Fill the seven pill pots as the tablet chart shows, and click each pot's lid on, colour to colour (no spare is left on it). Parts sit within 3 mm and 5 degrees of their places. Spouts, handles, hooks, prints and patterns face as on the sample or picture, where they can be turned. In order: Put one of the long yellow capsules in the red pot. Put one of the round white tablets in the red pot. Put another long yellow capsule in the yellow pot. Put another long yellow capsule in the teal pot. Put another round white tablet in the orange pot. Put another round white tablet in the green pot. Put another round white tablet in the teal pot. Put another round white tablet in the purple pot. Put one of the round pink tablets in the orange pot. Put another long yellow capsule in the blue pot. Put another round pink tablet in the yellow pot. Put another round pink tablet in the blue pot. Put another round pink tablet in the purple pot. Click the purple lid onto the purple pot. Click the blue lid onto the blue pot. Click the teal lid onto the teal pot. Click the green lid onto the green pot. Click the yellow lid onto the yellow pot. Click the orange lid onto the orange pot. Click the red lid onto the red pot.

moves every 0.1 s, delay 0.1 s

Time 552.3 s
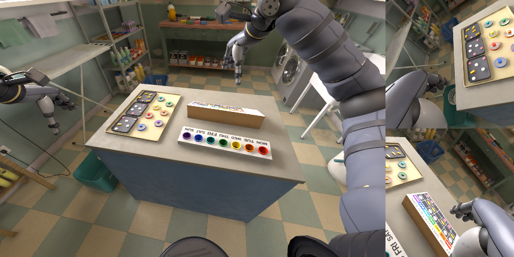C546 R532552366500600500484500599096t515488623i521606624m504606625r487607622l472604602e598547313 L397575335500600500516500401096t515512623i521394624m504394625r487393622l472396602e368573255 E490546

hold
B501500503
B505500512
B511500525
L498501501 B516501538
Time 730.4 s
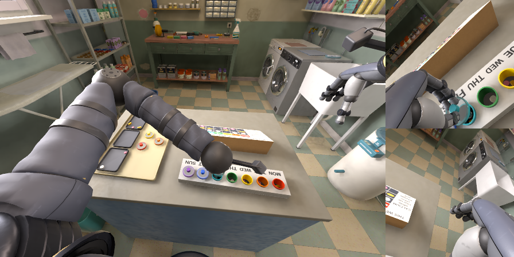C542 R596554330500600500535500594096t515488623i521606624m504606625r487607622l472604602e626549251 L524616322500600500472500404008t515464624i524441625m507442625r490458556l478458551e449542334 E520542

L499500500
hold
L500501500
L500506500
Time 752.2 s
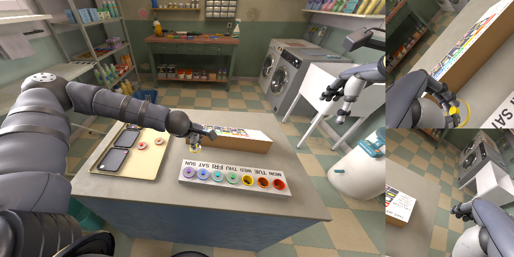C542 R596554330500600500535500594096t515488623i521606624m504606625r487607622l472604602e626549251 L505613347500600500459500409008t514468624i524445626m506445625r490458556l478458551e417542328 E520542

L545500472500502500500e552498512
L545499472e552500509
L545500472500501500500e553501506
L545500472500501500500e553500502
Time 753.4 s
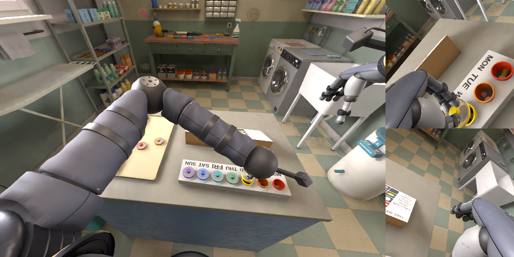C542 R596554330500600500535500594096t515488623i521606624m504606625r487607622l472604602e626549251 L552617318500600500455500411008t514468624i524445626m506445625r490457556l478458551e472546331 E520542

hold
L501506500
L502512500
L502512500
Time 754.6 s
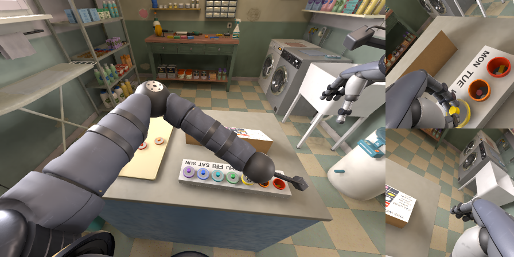C542 R596554330500600500535500594096t515488623i521606624m504606625r487607622l472604602e626549252 L553622318500600500455500411008t514468624i524445626m506445626r490457556l478458551e474548331 E520542

hold
L499504500
L499502500
hold
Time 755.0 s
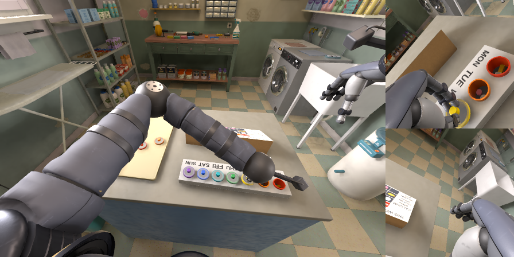C542 R596554330500600500535500594096t515488623i521606624m504606625r487607622l472604602e626549252 L553623318500600500455500411008t514468624i524445626m506445625r490457556l478458551e474548331 E520542

L499498500
L499498499
hold
L501500499
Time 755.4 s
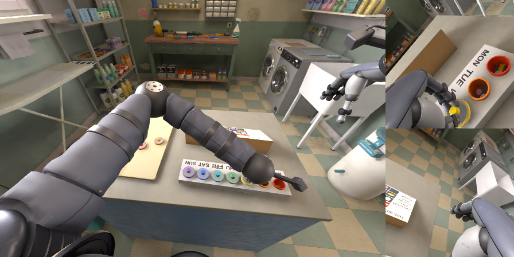C542 R596553330500600500535500594096t515488623i521606624m504606625r487607622l472604602e626549252 L553623318500600500455500411008t514468624i524445626m506445625r490457556l478458551e474548331 E520542

L501500499
L501500500
L501499501
L501500502
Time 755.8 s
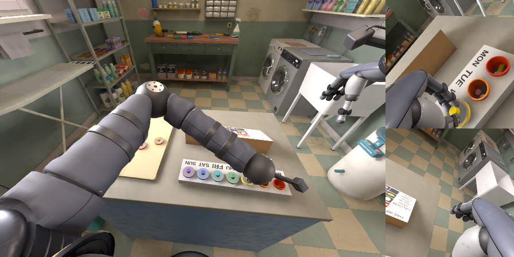C542 R596554330500600500535500594096t515488623i521606624m504606625r487607622l472604602e626549252 L553623317500600500455500411008t514468624i523446626m506445625r490457556l478458551e474548331 E520542

L500500502
L498500502
L497499501
L497500500
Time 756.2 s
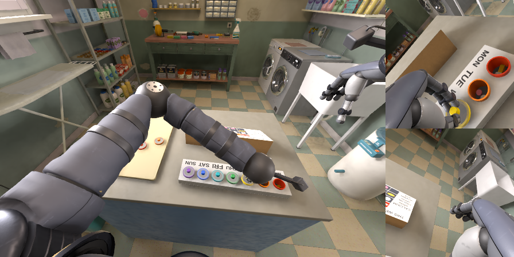C542 R596554330500600500535500594096t515488623i521606624m504606625r487607622l472604602e626549252 L553623318500600500455500411008t515468624i523446626m506445625r490457556l478458551e473548331 E520542

L498500499t500488497m500504498
L500500499
L501500499
L501502499t500490497i499508497m500503499
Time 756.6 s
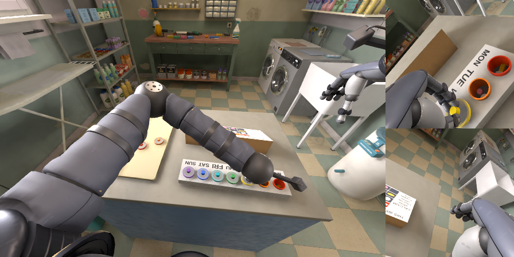C542 R596554330500600500535500594096t515488623i521606624m504606625r487607622l472604602e626549252 L553623318500600500455500411008t515468624i523446626m506445625r490457556l478458551e473548331 E520542

L501504500
Lt501489497
Lm500504498
Lt501488497
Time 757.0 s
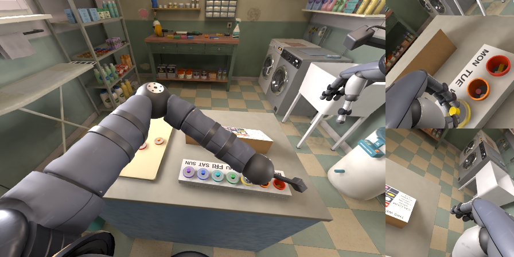C542 R596554330500600500535500594096t515488623i521606624m504606625r487607622l472604602e626549252 L553624318500600500455500411008t514469624i524447625m506445626r490457556l478458551e474549331 E520542

hold
L500502500t502487497
L500507500
L499512500
L499516500
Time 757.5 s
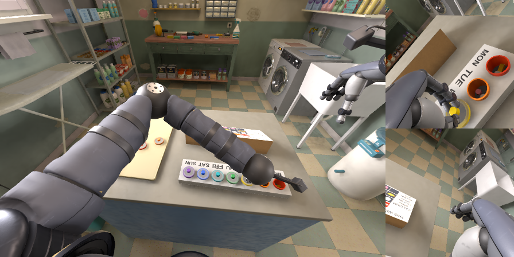C542 R596554330500600500535500594096t515488623i521606624m504606625r487607622l472604602e626549252 L553624318500600500455501411007t513469625i524447625m506445625r490457556l478458551e474550331 E520542

L500519500t503487496i498506498m499505497
L500520501
L500519501
L499513501
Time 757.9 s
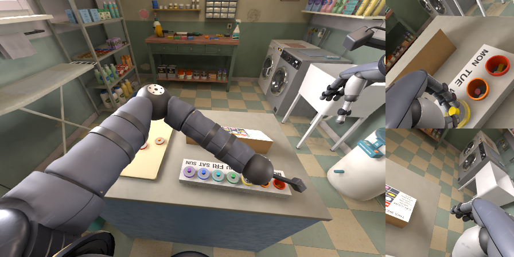C542 R596553331500600500535500594096t515488623i521606624m504606625r487607622l472604602e627549253 L554624318501600500455501411007t513469624i524447625m506445625r490457556l478458551e475551332 E520542

L499506500e501497500
L499501500e500496500
L499497500e500497500
Le500499500
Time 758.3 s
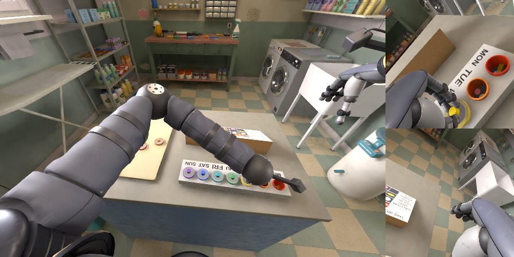C542 R596554330500600500535500594096t515488623i521606624m504606625r487607622l472604602e626549251 L553625317500600500455500411007t513469624i524447625m506446625r490457556l478458551e474550331 E520542

L500497500
hold
hold
hold
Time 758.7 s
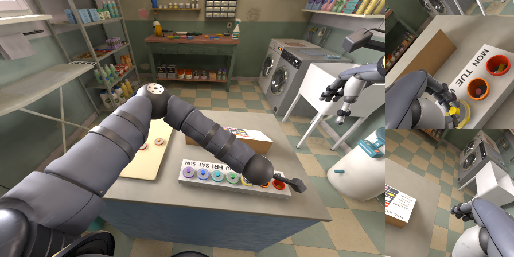C542 R596555330500600500535500594096t515488623i521606624m504606625r487607622l472604602e626549251 L553624317500600500455500411007t514468624i524446626m506445625r490457556l478458551e474550331 E520542

Lt501491498i498505498m500504498
L500497500t500497499i499502499m500501499
Lt500501500i500499500m500499500
L499495500t500502500i500498500m500498500
L497487501t501503500i500497500m500497500
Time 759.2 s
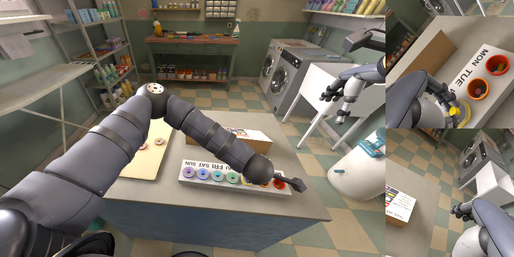C542 R596555330500600500535500594096t515488623i521606624m504606625r487607622l472604602e626549251 L553624318500600500455500411010t513469624i524445626m506444625r490457556l478458551e473550331 E520542

L491480504t501506500i500490500m500492500r500501502l500501501
L478483513t501504500i500489500m500491500r500502504l501502503e472485506
L464490521t501501500r501503505l501502506e460489507
L456495525r500501506l501501504e450493507
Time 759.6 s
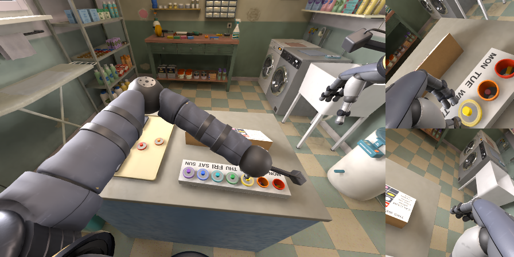C542 R596555330500600500535500594096t515488623i521606624m504606625r487607622l472604602e626549252 L548617320500600500455500411021t514474624i524437626m506437625r490458557l478459552e467545333 E520542

L454498527500499500500m501499500e448495504
L454500527r500500502l500500502e446498501
L455500526500499500500r500500502e446498497
L454500526500499500500r500500502e446498493
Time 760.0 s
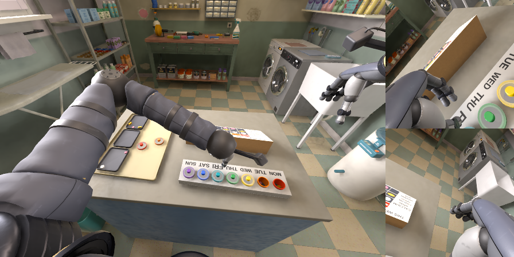C542 R596554330500600500535500594096t515488623i521606624m504606625r487607622l472604602e626549251 L529616332500600500456500410024t515473624i524433626m506434625r490459563l478460556e445542334 E520542

L454501526r500500502l500500502e449500489
L454500527500498501500r500500502e449501487
L454500527e452502484
L454500527500499500500l501501501e454502480
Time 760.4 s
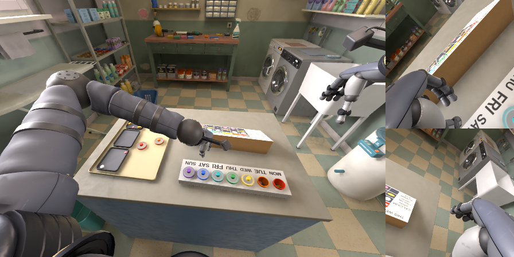C542 R596554330500600500535500594096t515488623i521606624m504606625r487607622l472604602e626549251 L509616343500600500458500409024t515473624i524433626m507434625r490460565l478460559e422542330 E520542

L454500527500499500500e455502477
L454500527500498500500e459503476
L455500527
L455500526500499500500
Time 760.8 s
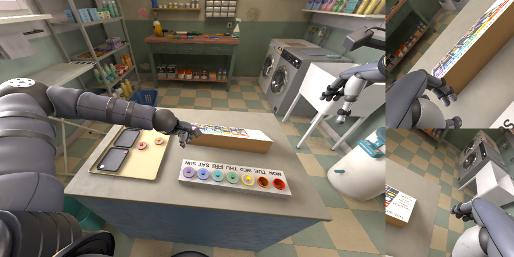C542 R596554330500600500535500594096t515488623i521606624m504606625r487607622l472604602e626549251 L487615357500600500460500408024t515473624i524433626m507434625r490460566l479461560e399544318 E520542

L454500526500499500500
L454500527
L455501527500499500500e480504480
L459508524e486503485
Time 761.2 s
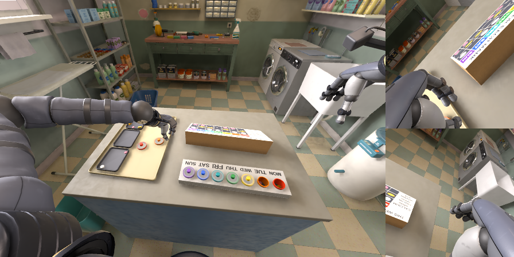C542 R596554330500600500535500594096t515488623i521606624m504606625r487607622l472604602e626549251 L467616369501600500461500408024t515473624i524433626m507434625r490460566l479461560e387547308 E520542

L465515520500499501500
L479521512500499501500
L493521505
L500513501
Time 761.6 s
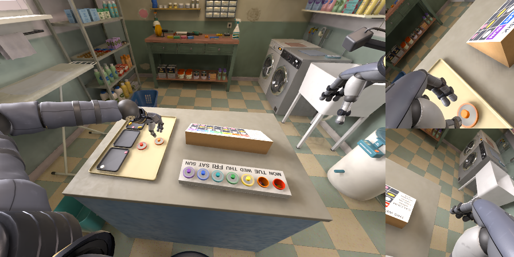C542 R596554330500600500535500594096t515488623i521606624m504606625r487607622l472604602e626549251 L455622376500600499462500408024t515473624i524433626m507434625r490460566l479461560e385549306 E520542

hold
L500500499
hold
L500502500
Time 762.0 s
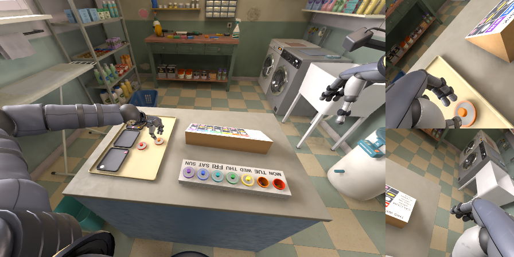C542 R596554330500600500535500594096t515488623i521606624m504606625r487607622l472604602e626549251 L455625376500600500462500408024t515473624i524433626m507434625r490460566l479461560e385550307 E520542

L501509500
L501516500e503508504
L500517500e502509503
L500514500
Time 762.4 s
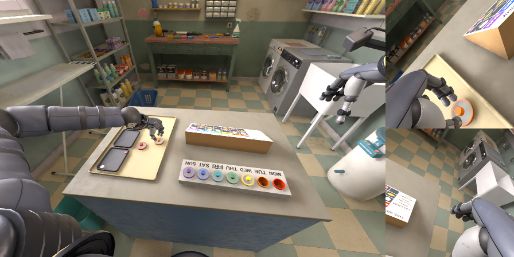C542 R596554330500600500535500594096t515488623i521606624m504606625r487607622l472604602e626549251 L455628376500600500462500408024t515473624i524433626m507434625r490460566l479461560e386551308 E520542

L500507500
hold
hold
hold
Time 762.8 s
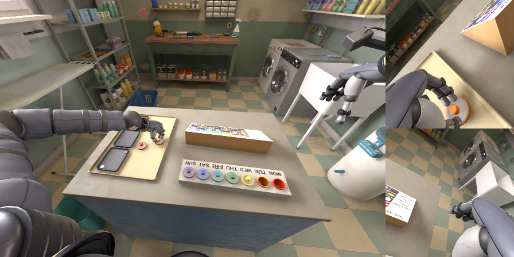C542 R596554330500600500535500594096t515488623i521606624m504606625r487607622l472604602e626549252 L455632376500600500462500408024t515473624i524433626m507434625r490460566l479461560e387553308 E520542

Lt500496500i500505499m500503500
Lt500495500i500506499m500504500
Li500506500
Lt500495500i500504500m500504500
Lt500494500i500504501m500504501
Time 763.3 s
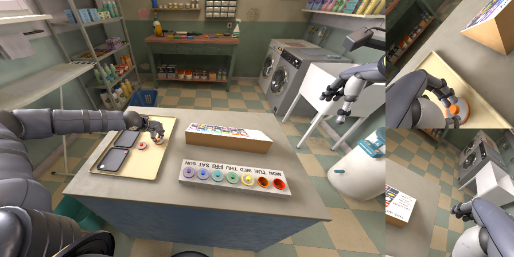C542 R596554330500600500535500594096t515488623i521606624m504606625r487607622l472604602e626549252 L455632376500600500462500408017t515471625i524439625m507438625r490460566l479461560e386553309 E520542

Li500505500m500504501
Lt500493499i500501500m500505500
Lt500499499i500499499m500506499
Lt501494498i499504499m500502499
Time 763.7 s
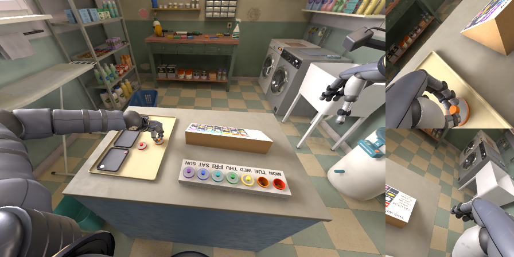C542 R596554330500600500535500594096t515488623i521606624m504606625r487607622l472604602e626549252 L455632376500600500462500408010t515467625i524442626m507442626r490460566l479461560e386552308 E520542

Lt501490497i499507498m499503498r500500498l500499498
Lt501485496i499508498m499504497r500500497l501500497
hold
Lt501487496r500500497l501500497
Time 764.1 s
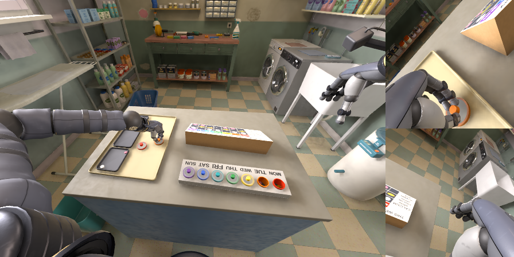C542 R596554330500600500535500594096t515488623i521606624m504606625r487607622l472604602e626549252 L455632376500600500462500408008t515466624i524443625m506443625r490460564l479461558e387552308 E520542

L500498500r500500497
L500493501
L500482501i498507498r500500497l500500498
L501472499
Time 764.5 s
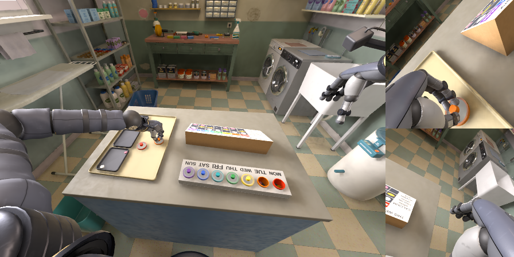C542 R596554330500600500535500594096t515488623i521606624m504606625r487607622l472604602e626549251 L455631376500600500462500407007t515465624i525443626m506443625r490460561l479461555e386552308 E520542

L508464494
L519461490r500499497l500499498
L532472483
L543486477e516491517
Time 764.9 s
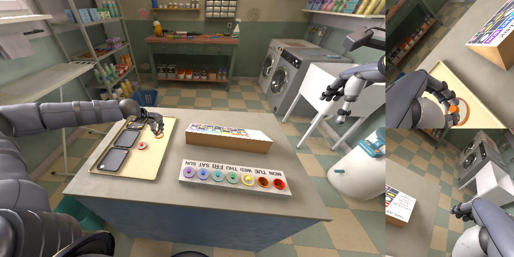C542 R596554330500600500535500594096t515488623i521606624m504606625r487607622l472604602e626549252 L461615373500600500462500407008t514465624i524443626m506443625r490460558l479460553e386549308 E520542

L549496475500501500500e523491523
L550499474i498508497r499499499l500499499e527492525
L549501473500501500500e532493526
L548500474e536493526
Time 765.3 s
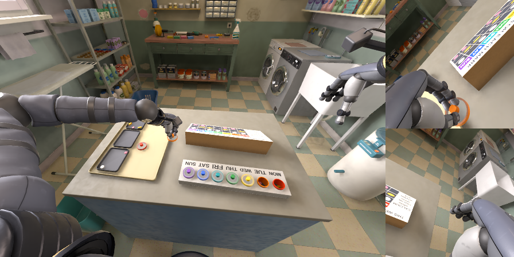C542 R596554330500600500535500594096t515488623i521606624m504606625r487607622l472604602e626549251 L479613363500600500461500408008t514465624i524443626m506443625r490459557l479459552e394546315 E520542

L548500474500501500500r500498499e538494525
L549500474e544496525
L549500474499501500500e547497523
L549500474e549497520
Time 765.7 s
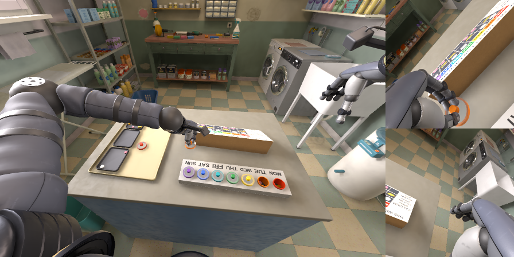C542 R596554330500600500535500594096t515488623i521606624m504606625r487607622l472604602e626549251 L500613352500600500460500408007t514465624i524443626m506443625r490457556l478459551e411543326 E520542

L549500474500501499500e551498516
L549499474e552500513
L548500473500502500500e555500509
L548500473e556500505
